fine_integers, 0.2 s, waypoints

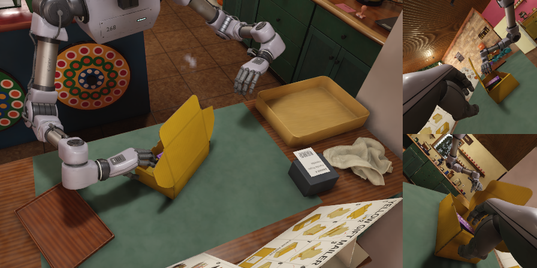R 465 -202 76, 19 54 -82, -3 84 55, 57, tips 15 11 124, 24 83 125, 5 83 126, -14 83 122, -36 83 110. L 459 234 194, 21 -53 -82, -13 82 -56, 30, tips 15 -25 125, 22 -69 125, 5 -69 126, -13 -70 122, -33 -70 109. Base. Camera 1038 -478 888, -51 47 -72, 63 77 5
46478,-20181,7590,378,28240,8502,5707,1483,1086,12444,2377,8298,12522,500,8287,12558,-1397,8259,12150,-3561,8301,10951,45864,23374,19407,-2795,28395,-8630,2990,1466,-2457,12461,2249,-6948,12532,500,-6946,12551,-1278,-6954,12191,-3292,-7018,10924,0,0,0

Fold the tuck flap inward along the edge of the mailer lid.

45998,-18919,7385,357,28234,8407,5708,1534,1053,12444,2366,8284,12521,500,8353,12527,-1353,8228,12153,-3582,8351,10959,45067,23930,18611,-2413,27119,-7288,3013,1469,-2426,12466,2216,-6970,12535,500,-6909,12503,-1304,-6946,12194,-3253,-7010,10923,0,-5,0
